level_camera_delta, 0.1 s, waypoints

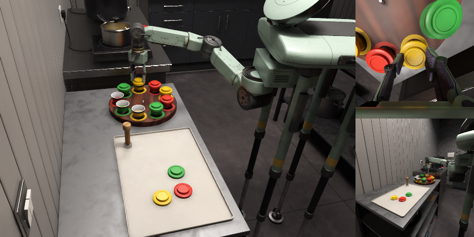R -170 751 1442, 0 100 0, -95 0 30, 45. Base. Camera 1657, 3 57 82, 100 -5 0

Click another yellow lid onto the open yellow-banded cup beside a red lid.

R500506500500501500494 B500500500
